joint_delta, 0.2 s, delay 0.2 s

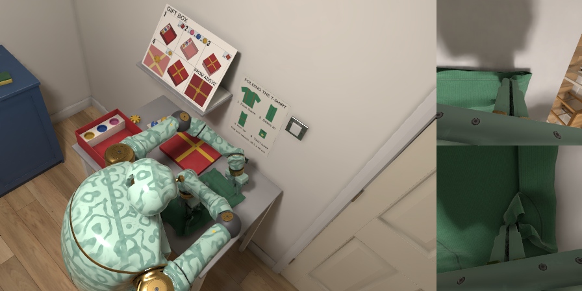R joints 103 -20 -110 87 121 -98 119, 347 119 807, 6 -19 -98, 29 -93 20, 3. L joints 102 32 -112 79 -89 59 -139, 605 144 805, 10 -34 -93, 29 -89 35, 2. Torso joints 240. Base. Camera 20 -467 2097, 36 53 -77, 91 -38 16

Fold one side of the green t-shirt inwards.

R500498499498500500500499 L502500498501498502501499 B500500500
